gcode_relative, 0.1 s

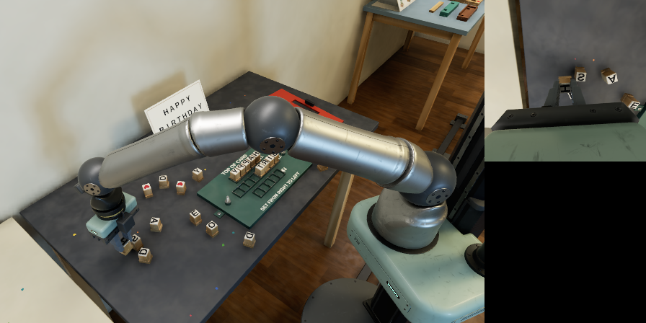R 682 -213 54, 1 0 -100, -74 -67 -1, 21. Base. Camera 594 367 786, -26 -69 -68, -93 36 0

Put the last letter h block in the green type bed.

G91 G1 X-27.1 Y-9.3 Z10.2 A0.0 B0.1 C-6.8 S0.0
